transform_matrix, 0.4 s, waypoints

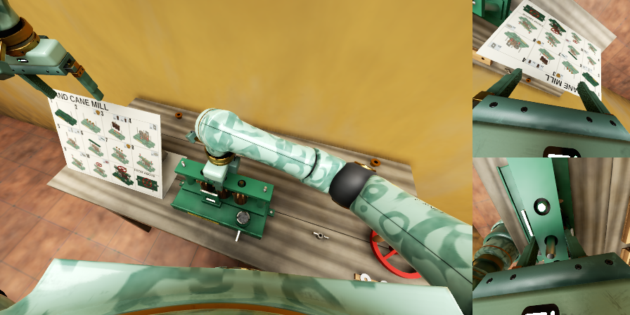R 375 59 148, 1 2 -100, 96 -27 1, 50. L 484 426 339, 15 1 -99, -1 100 1, 110. Base. Camera 125 5 621, 57 4 -82, 6 -100 0
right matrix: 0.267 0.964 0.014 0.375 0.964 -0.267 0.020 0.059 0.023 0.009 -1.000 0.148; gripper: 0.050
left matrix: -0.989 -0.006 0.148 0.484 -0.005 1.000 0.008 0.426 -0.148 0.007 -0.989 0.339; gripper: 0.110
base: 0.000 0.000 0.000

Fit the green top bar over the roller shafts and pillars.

right matrix: 0.267 0.964 0.013 0.375 0.963 -0.267 0.020 0.059 0.022 0.008 -1.000 0.147; gripper: 0.062
left matrix: -0.989 -0.006 0.148 0.483 -0.005 1.000 0.008 0.426 -0.148 0.007 -0.989 0.340
base: 0.000 0.000 0.001
